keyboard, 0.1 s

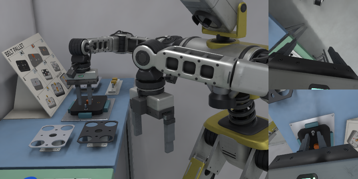R -211 460 1268, 0 100 0, -100 0 6, 26. L 23 391 788, 0 100 0, 59 0 -81, 110. Base. Camera 1373, -2 32 95, 100 5 0

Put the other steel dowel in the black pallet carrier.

R> d6 r7 w18
